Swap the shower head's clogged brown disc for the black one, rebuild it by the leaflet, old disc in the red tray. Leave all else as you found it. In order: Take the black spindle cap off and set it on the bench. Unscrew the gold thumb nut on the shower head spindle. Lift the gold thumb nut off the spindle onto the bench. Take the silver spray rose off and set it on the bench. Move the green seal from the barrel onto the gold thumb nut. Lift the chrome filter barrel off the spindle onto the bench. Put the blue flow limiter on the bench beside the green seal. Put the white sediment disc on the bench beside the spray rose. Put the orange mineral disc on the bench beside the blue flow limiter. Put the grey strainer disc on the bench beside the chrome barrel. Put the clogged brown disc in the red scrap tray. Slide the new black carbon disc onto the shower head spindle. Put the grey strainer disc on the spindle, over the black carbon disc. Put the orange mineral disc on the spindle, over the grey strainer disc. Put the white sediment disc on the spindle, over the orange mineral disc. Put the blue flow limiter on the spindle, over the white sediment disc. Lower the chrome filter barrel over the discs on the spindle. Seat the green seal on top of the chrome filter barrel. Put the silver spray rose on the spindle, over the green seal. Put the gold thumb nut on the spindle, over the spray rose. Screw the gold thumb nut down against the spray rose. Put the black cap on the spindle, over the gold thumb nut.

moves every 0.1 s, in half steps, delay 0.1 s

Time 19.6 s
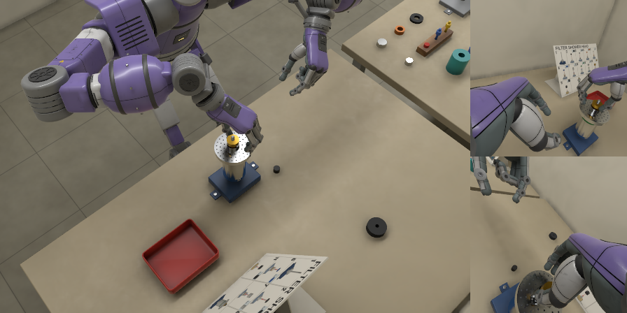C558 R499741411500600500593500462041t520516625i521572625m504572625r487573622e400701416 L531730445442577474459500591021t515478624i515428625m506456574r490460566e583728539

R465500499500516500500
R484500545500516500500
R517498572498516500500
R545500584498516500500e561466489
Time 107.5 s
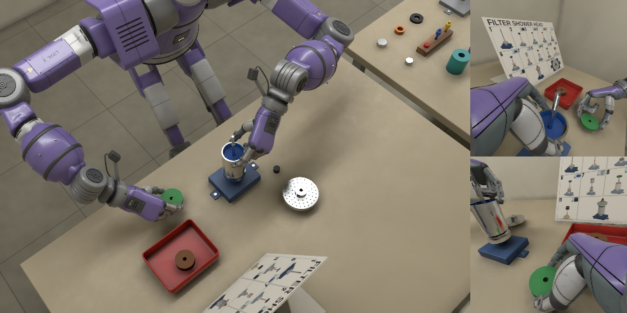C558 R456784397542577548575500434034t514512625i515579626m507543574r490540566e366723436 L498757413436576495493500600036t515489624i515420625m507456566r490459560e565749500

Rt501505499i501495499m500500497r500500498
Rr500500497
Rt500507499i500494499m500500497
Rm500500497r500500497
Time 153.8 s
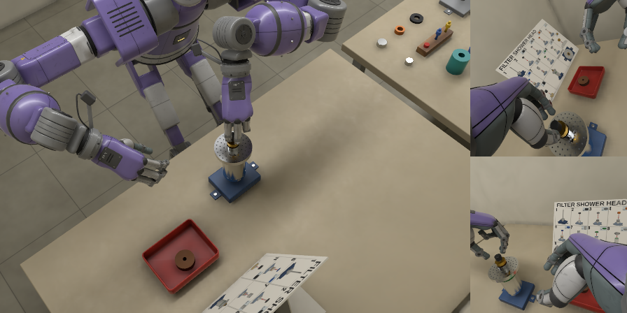C558 R455730394546577545570500428036t515521625i521572626m504572625r487573622e364718438 L498730415499600500493500600026t515474625i524433625m506432626r490460566e555709483

L556496546494486529500
R500500500 L562500551493484531500
L563502555493484533500
L561504556493484533500
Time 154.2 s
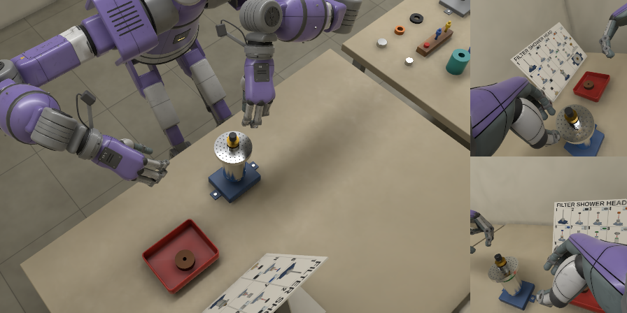C558 R455730394546577545570500428036t515521625i521572626m504572625r487573622e364719438 L509729425477597492481504598026t515474625i524433625m506432626r490460566e570719497

L561506554493484531500
L563506553493484531500
L561504554495486533500e538538604
L558506552495486533500e531532611
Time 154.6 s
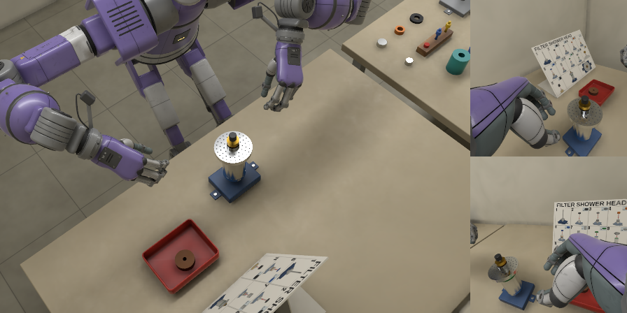C558 R455730394546577545570500428036t515521625i521572626m504572625r487573622e364719438 L521729436456588482468503595026t515474625i524433625m506432626r490460566e579729519

L551504545494486527500
L542504536495488521500
L524504523498494512500
L507502507
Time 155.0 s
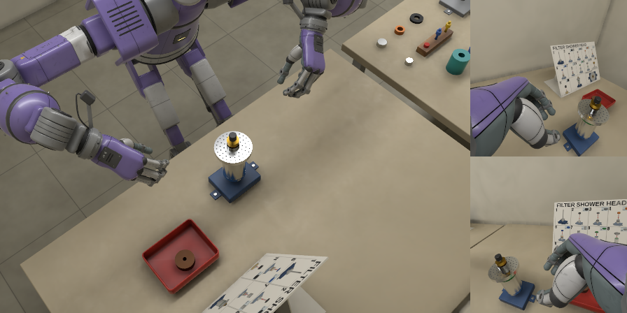C558 R455730394546577545570500428036t515521625i521572626m504572625r487573622e364719438 L531730445443577474459501591026t515474625i524433625m506432626r490460566e582733536

hold
L500500498500500500500
hold
hold
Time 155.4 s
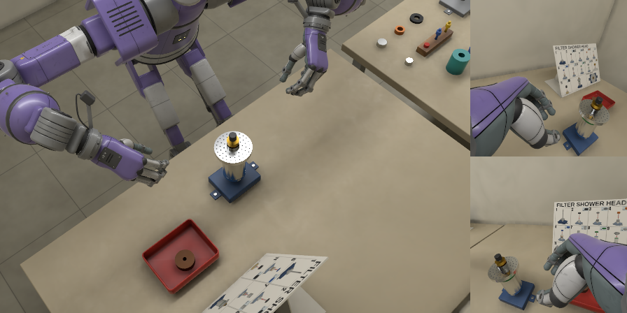C558 R455730394546577545570500428036t515521625i521572626m504572625r487573622e364719438 L531730445442577474459500591026t515474625i524433625m506432626r490460566e582733536

hold
hold
hold
hold
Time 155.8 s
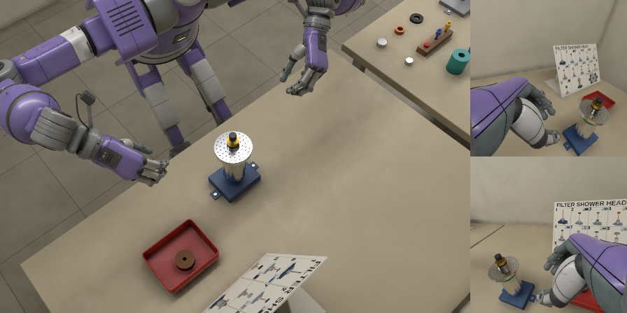C558 R455730394546577545570500428036t515521625i521572626m504572625r487573622e364719438 L531730445442577474459500591026t515474625i524433625m506432626r490460566e582733536

hold
hold
hold
hold
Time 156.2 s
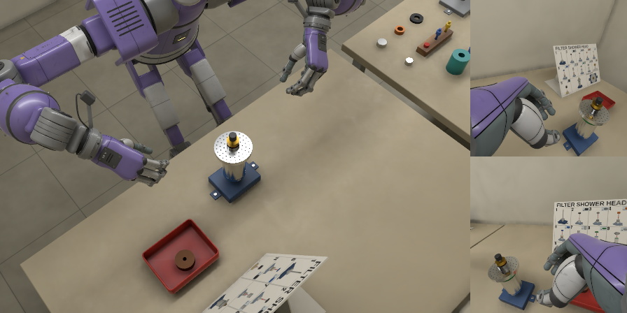C558 R455730394546577545570500428036t515521625i521572626m504572625r487573622e364719438 L531730445442577474459500591026t515474625i524433625m506432626r490460566e582733536

done
